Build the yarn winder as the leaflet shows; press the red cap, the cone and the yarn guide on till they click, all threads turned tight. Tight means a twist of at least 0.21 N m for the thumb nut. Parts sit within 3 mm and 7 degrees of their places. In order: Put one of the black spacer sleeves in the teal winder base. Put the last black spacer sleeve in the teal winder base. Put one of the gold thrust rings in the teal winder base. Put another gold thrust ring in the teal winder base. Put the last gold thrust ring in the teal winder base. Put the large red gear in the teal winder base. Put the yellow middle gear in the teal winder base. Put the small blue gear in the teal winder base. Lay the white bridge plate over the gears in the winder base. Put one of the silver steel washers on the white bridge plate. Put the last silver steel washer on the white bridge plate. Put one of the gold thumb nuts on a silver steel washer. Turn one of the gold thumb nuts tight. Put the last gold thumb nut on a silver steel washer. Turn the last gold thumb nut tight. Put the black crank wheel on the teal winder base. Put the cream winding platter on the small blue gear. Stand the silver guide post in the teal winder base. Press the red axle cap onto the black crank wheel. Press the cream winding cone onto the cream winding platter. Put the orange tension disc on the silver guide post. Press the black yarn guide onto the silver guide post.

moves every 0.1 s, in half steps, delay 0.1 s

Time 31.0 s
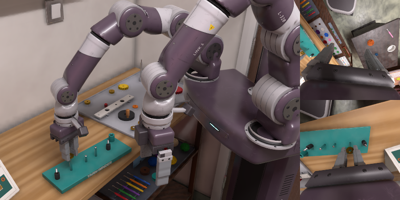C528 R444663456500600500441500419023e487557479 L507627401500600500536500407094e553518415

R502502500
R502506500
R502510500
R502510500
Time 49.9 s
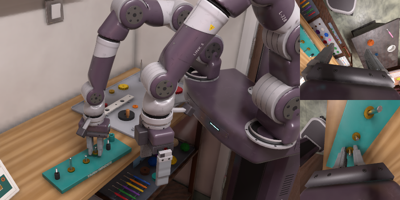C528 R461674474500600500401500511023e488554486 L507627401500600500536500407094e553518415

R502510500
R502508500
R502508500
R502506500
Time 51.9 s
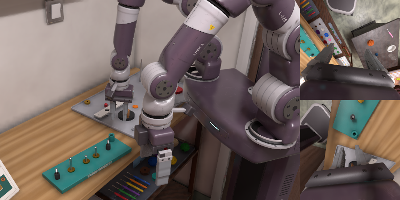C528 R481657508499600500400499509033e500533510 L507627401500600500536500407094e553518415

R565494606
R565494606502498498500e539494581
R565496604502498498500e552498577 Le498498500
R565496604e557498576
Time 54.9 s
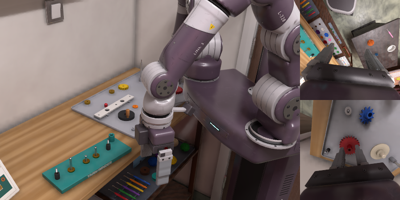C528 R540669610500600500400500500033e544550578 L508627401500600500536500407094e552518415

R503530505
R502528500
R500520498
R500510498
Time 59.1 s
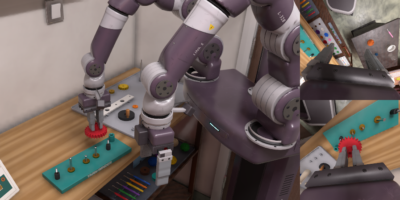C528 R459654480500600501416501446018e496539493 L507627401500600500536500407094e553518415

R441512403498488502500
R449516415498490502500
R465520440498494502500
R480520466
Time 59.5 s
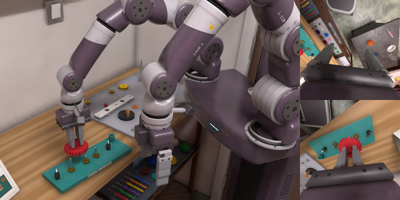C528 R446656460501600501420501440018e491551482 L507627401500600500536500407094e553518415

R491512484
hold
hold
hold
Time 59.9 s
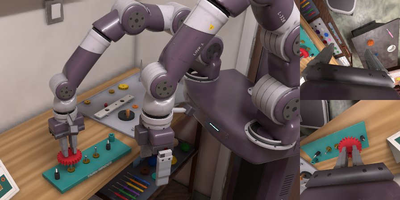C528 R443659455500600500421500439018e489555479 L508627401500600500536500407094e553518415

hold
hold
R502498502
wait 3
R504496503
R504492501
R504494501
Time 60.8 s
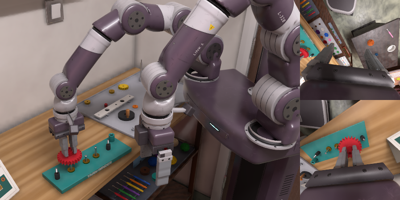C528 R444659455500600500421500439018e489555479 L507627401500600500536500407094e553518415

R504502501
R502508500
R500510500
R502508502
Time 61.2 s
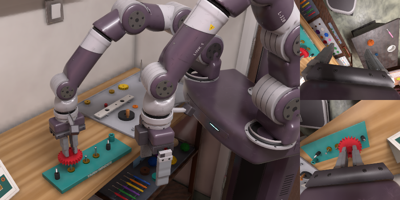C528 R444660455500600500421500439018e489555479 L507627401500600500536500407094e553518415

R502508502
R502508500
R502508500
R502510500
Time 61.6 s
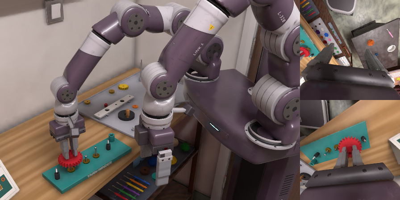C528 R444662455500600500421500439018e488557479 L507627401500600500536500407094e553518415

R502510500
R502508500
R502508500
R502510502
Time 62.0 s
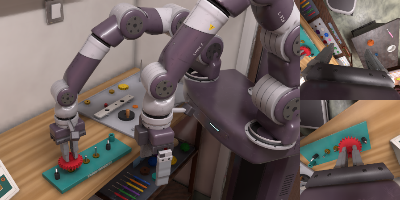C528 R444665455500600500421500439018e488559479 L507627401500600500536500407094e553518415

R502510502
R502508500
R502508500
R502508500
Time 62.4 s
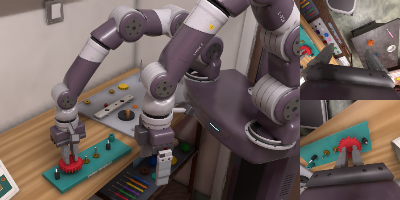C528 R444667455500600500421500439018e487561478 L507627401500600500536500407094e553518415

R502508500
R502510500
R502510502
R502508502
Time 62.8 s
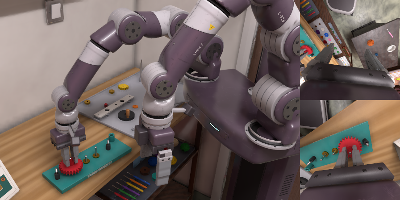C528 R444669455500600500421500439018e487563478 L507627401500600500536500407094e553518415

R502508500
R502506500
hold
hold
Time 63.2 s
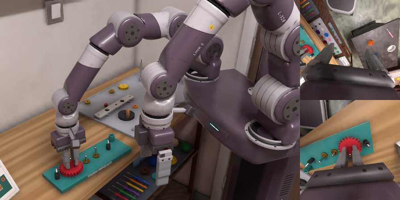C528 R444671455500600500421500439018e486564478 L508627401500600500536500407094e553518415

R502500500500500500510
R502496500
R502482502
R503466505
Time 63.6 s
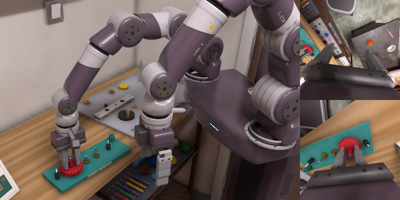C528 R444671455500600500421500439028e486564478 L507627401500600500536500407094e553518415

R506446522500498500500
R510436545
R517450579500494500500
R523472604500490500500
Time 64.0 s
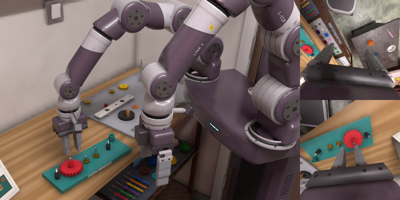C528 R445660462499600500422499438028e489554482 L508627401500600500536500407094e553518415

R524490617500490498500
R526500619500490498539
R526506617502490498500
R526508617502488500500
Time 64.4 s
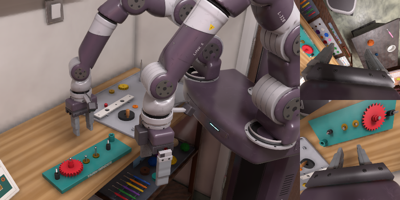C528 R450658487500600499427499432058e490546496 L507627401500600500536500407094e553518415

R526508619502488500500
R526508619502490498500
R526508617502490498500
R526510617502490500500
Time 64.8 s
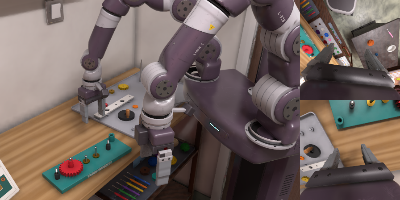C528 R455661512500600499433499426067e490543511 L507627401500600500536500407094e553518415

R526510619502488500500
R526510619502488500500
R526510617502490500500
R526510617502490498500
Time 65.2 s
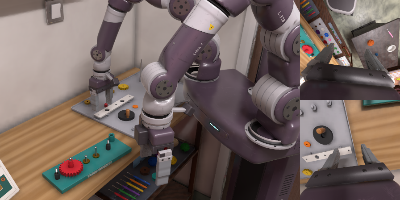C528 R460663535499600499439499421067e492544527 L507627401500600500536500407094e553518415

R526508617502490498500
R526508619502490500500
R526510619504488501500
R528510618504488501500
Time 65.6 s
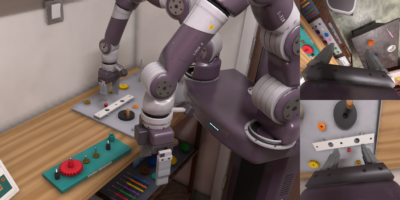C528 R466665563500600499446499416067e495547544 L507627401500600500536500407094e553518415

R526510617502490500500
R526510617502490498500
R526512617502490498500
R527514615502490500500
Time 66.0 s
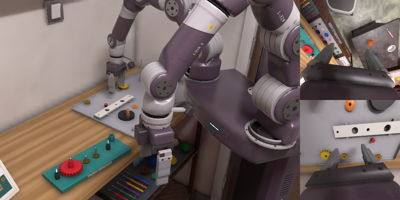C528 R471668588500600499453499412067e500554559 L507627401500600500536500407094e552518415

R526518609504490501500
R522522596504490501500
R515524568
R509522538
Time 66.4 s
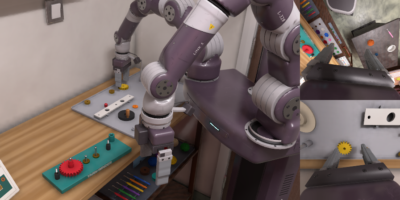C528 R475672610500600499459499409067e505564571 L507627401500600500536500407094e553518415

R505512515
R503502505
hold
hold
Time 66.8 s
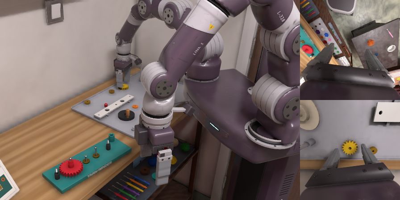C528 R476675614500600500460500409067e506569573 L507627401500600500536500407094e553518415

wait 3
R501496496
hold
R502498498
hold
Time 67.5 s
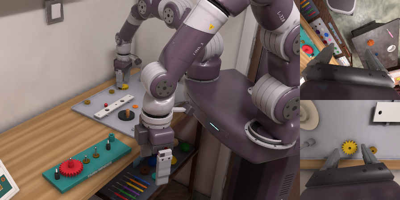C528 R476675613500600500459500409067e506569573 L507627401500600500536500407094e552518415

hold
R502510500500494500500
R502522500500488500500
R502522500
R502514500
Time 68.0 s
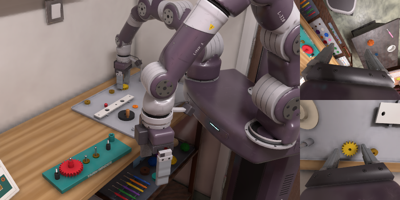C528 R476678614500600500464500407067e505571574 L507627401500600500536500407094e552518415

hold
hold
R500498498500500500472
hold
